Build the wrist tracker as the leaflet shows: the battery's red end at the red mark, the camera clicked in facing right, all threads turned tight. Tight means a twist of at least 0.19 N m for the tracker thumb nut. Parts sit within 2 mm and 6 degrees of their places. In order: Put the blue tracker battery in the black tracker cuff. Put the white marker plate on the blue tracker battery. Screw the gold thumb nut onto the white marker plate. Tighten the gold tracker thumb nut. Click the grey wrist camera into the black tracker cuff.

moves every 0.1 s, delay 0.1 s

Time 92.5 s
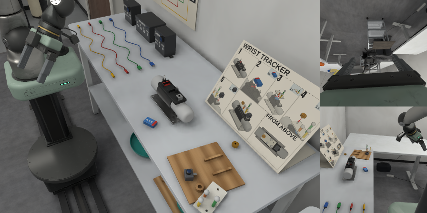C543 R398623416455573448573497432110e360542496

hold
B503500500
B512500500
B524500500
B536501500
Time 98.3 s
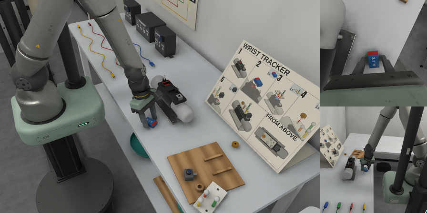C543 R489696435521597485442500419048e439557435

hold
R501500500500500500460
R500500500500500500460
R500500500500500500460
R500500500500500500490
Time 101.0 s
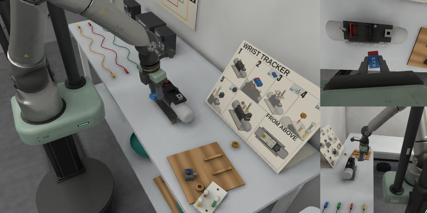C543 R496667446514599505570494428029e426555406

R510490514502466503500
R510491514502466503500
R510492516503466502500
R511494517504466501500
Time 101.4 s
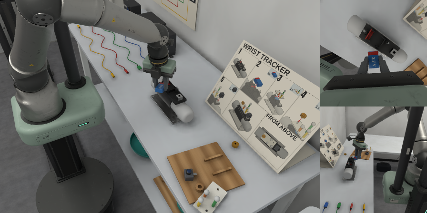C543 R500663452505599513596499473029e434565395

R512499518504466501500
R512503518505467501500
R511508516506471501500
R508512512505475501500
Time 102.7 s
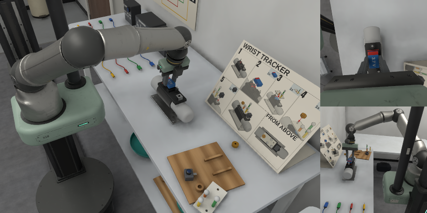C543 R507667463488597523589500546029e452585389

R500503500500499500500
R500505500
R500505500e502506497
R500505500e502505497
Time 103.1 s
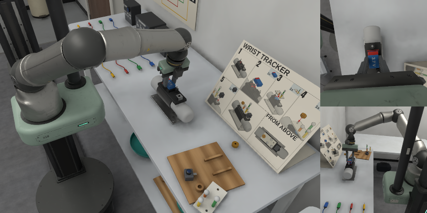C543 R507669463488597523588500547029e452585389

R500505500
R500505500
R500504500
R500502500
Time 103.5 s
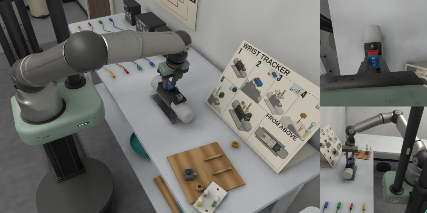C543 R508671463488597523588500547029e453587389

R500501500
hold
hold
R500501500500500500513
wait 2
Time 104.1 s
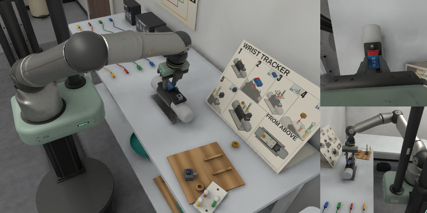C543 R508672463488597523588500547042e454587389

hold
R500498499
R501495498500501500500
R502489494499504500500
R504482488498508499500
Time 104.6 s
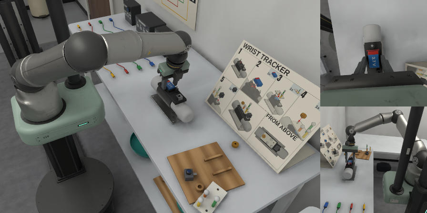C543 R508670462488597523589500545042e452586388

R508478478496514498500
R511477467494522498500
R512480460493529497500
R512486457493533496500
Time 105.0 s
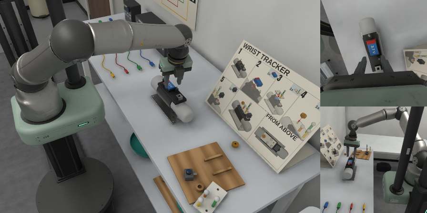C543 R512661451496598518598500520042e442575389

R513491456494535496500e478479505
R512495457495535496500e482483506
R511497459496535496500e485484509
R510498462496536495500e488485511
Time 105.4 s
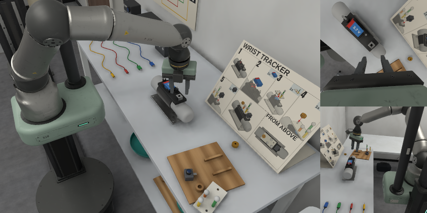C543 R517657432509599508594494468042e434567392

R510499462497536495494e490487511
R510500463499536495500
R510500463500536495500
R509501464500536494500
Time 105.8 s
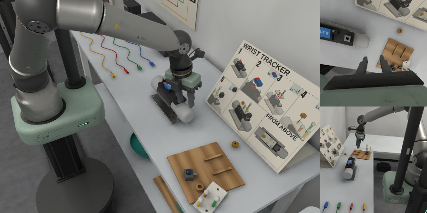C543 R521657415518598497563486423036e431562396

R509502464500535494492
R509502464500536494500
R509504464501536494500
R508504464501535494500
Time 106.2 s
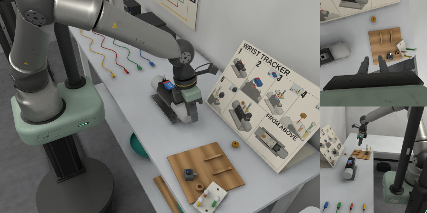C543 R525658401522597488519484403028e431561399

R508505462501535494500
R508506463501536493500e510507499
R508508462501536493500e512509497
R508509459501535493500e515511498
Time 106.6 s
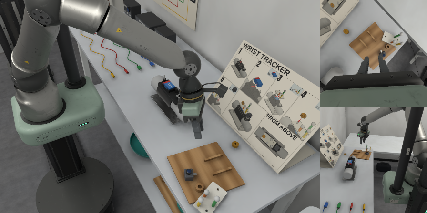C543 R529660383522595476458487410028e437564400

R509512458501535493500
R509516456500534493500
R508520458500532494500
R507522464499528495500
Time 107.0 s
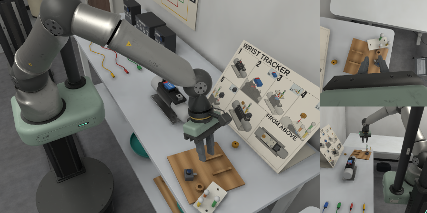C543 R532665366517593469421494439028e443569399

R506520472499521496500
R504515482499513497500
R502509491499507498500
R501504497
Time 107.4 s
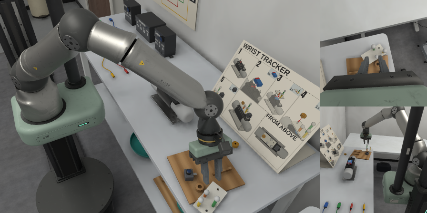C543 R535674353511592463405499469028e451578397

hold
hold
hold
R500503499
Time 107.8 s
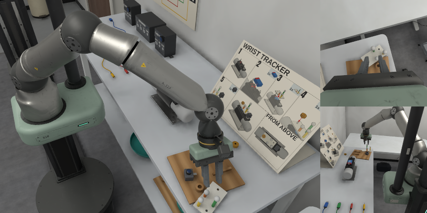C543 R535675353511592462405499470028e451578397

R501507497
R502514494
R502520492
R503526489
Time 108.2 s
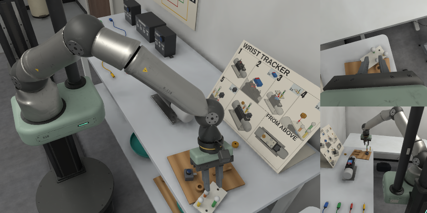C543 R535681350511592463405499470028e454582395

R504528488
R503525490
R502520492
R502513495
